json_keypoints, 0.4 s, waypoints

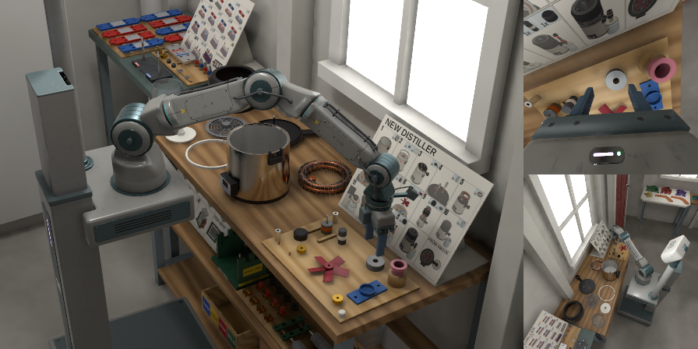R 534 -464 75, -1 -1 -100, -18 -98 1, 64. Base. Camera -460 -1819 1363, 37 75 -55, 90 -44 0
{"arm": {"points": [535.5, -463.3, 195.1, 541.7, -423.1, 74.7, 526.8, -505.5, 75.5]}, "base": [0.0, 0.0, 0.000]}

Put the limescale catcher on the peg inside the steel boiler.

{"arm": {"points": [534.7, -475.2, 184.8, 551.2, -438.0, 64.3, 517.2, -514.5, 65.2]}}
